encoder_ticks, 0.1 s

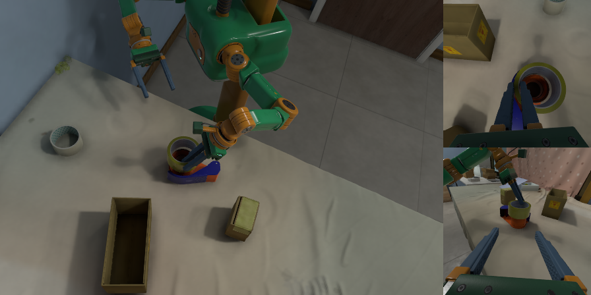R joints 88 23 -81 105 -68 29 -22, 324 164 127, -4 95 -31, 100 4 0, 74. L joints 77 105 -47 97 -75 87 -15, 332 416 102, 54 -9 -84, -20 -98 -2, 12. Torso joints 562. Camera 563 816 1014, -33 -39 -86, -90 41 15
3051,2315,1132,3245,1272,2373,1798,74,2920,3240,1512,3147,1200,3037,1875,12,562

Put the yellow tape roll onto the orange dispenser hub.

3051,2315,1132,3246,1272,2372,1798,74,2917,3272,1456,3178,1213,2973,1863,0,562
